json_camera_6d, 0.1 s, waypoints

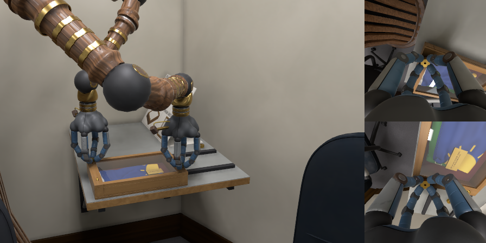R -7 148 1304, -1 96 29, 17 -29 94, 20, tips 0 -20 178, 20 0 178, -1 19 178, -20 0 178. L -334 132 1339, -1 96 29, 7 -29 95, 20, tips 0 19 178, 20 1 178, 0 -20 178, -20 0 177. Base. Camera 587, 1 -96 -29
{"right": {"position": [-0.007, 0.148, 1.304], "rotation": [-0.985, -0.061, 0.160, 0.171, -0.287, 0.943], "gripper": 0.020, "thumb": [0.000, -0.020, 0.178], "index": [0.020, 0.000, 0.178], "middle": [-0.001, 0.019, 0.178], "ring": [-0.020, 0.000, 0.178]}, "left": {"position": [-0.334, 0.132, 1.339], "rotation": [-0.998, -0.032, 0.062, 0.069, -0.289, 0.955], "gripper": 0.020, "thumb": [0.000, 0.019, 0.178], "index": [0.020, 0.001, 0.178], "middle": [0.000, -0.020, 0.178], "ring": [-0.020, 0.000, 0.177]}, "base": [0.000, 0.000, 0.000]}

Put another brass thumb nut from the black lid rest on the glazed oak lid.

{"right": {"position": [-0.006, 0.148, 1.304], "rotation": [-0.816, -0.171, 0.553, 0.579, -0.227, 0.783], "gripper": 0.005, "thumb": [0.001, 0.001, 0.165], "index": [-0.011, 0.001, 0.158], "middle": [-0.003, -0.010, 0.159], "ring": [0.010, -0.003, 0.159]}, "left": {"position": [-0.334, 0.133, 1.339], "rotation": [-0.883, -0.146, 0.445, 0.468, -0.251, 0.847], "gripper": 0.006, "thumb": [0.000, 0.000, 0.166], "index": [-0.009, 0.002, 0.160], "middle": [0.002, 0.009, 0.160], "ring": [0.008, -0.001, 0.160]}, "base": [0.000, 0.000, 0.000]}
